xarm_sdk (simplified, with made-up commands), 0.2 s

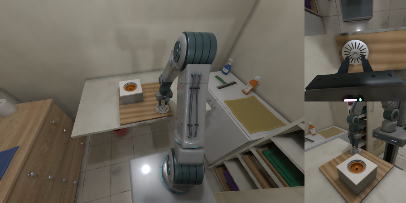R 500 -60 78, 0 1 -100, 0 100 1, 36. Camera -1 133 719, 64 -14 -76, -22 -98 0
arm.set_servo_cartesian([499.6, -60.2, 77.5, 179.7, 0.2, -179.9])
arm.set_gripper_position(280)

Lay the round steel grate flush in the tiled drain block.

arm.set_servo_cartesian([499.6, -60.5, 75.1, 179.8, 0.1, -180.0])
